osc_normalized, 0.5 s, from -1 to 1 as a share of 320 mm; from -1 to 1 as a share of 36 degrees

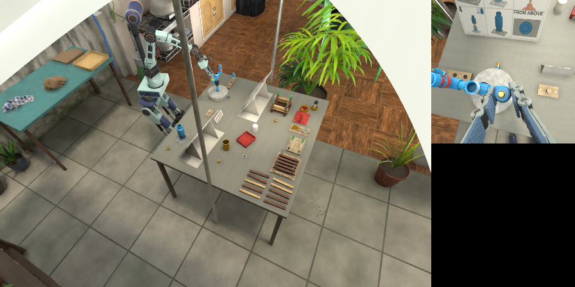R 560 53 293, 42 4 -90, 10 -99 1, 27. Base. Camera 993 -1713 1638, -16 60 -79, 98 17 -7

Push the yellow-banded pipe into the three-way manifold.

[0.004, 0.002, -0.006, -0.003, -0.004, 0.000, 0.36, 0.000, 0.000, 0.000]
